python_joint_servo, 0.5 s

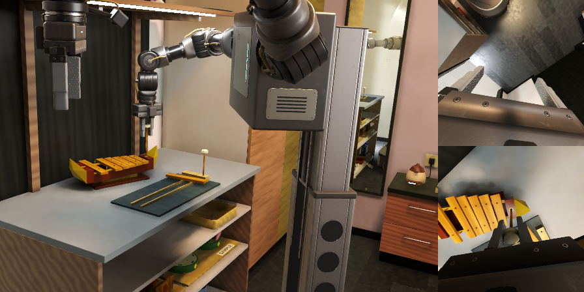R joints 85 80 -104 88 -71 -2 -27, 386 -635 175, 1 -3 -100, -82 -57 1, 25. L joints -39 138 44 102 -75 34 139, 497 393 467, 0 0 -100, 0 100 0, 110. Torso joints 778. Base. Camera 351 1194 588, -14 -96 -24, -99 13 5
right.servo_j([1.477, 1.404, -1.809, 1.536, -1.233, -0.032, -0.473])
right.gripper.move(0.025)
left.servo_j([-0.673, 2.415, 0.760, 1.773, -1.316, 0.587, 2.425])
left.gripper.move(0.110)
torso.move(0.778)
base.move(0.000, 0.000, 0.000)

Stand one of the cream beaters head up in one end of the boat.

right.servo_j([1.445, 1.393, -1.819, 1.522, -1.191, -0.032, -0.476])
right.gripper.move(0.000)
